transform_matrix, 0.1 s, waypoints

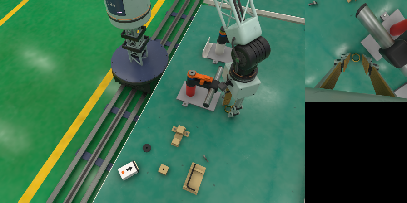R 532 808 26, 0 0 -100, -76 -64 0, 51. Camera 1101 797 922, -44 -30 -85, -43 90 -9
matrix: 0.644 -0.765 -0.001 0.532 -0.765 -0.644 -0.001 0.808 0.000 0.001 -1.000 0.026; gripper: 0.051

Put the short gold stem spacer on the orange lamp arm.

matrix: 0.643 -0.766 0.003 0.532 -0.766 -0.643 0.003 0.809 0.000 -0.004 -1.000 0.025; gripper: 0.031
